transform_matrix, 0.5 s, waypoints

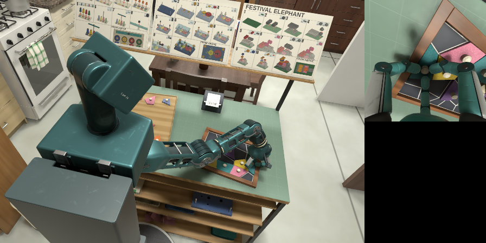R 436 -490 25, 0 1 -100, 14 99 1, 23, tips 0 -20 136, 16 9 135, -18 10 136. Base. Camera -291 -212 965, 70 9 -71, 20 -98 8
matrix: -0.990 0.140 0.003 0.436 0.140 0.990 0.007 -0.490 -0.002 0.007 -1.000 0.025; gripper: 0.023; thumb: 0.000 -0.020 0.136; index: 0.016 0.009 0.135; middle: -0.018 0.010 0.136
base: 0.000 0.000 0.000

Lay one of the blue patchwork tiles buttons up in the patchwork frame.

matrix: -0.997 -0.078 -0.003 0.478 -0.078 0.997 0.000 -0.412 0.003 0.000 -1.000 0.060; gripper: 0.014; thumb: 0.000 -0.017 0.137; index: 0.015 0.008 0.137; middle: -0.015 0.009 0.137
base: 0.001 0.000 0.000
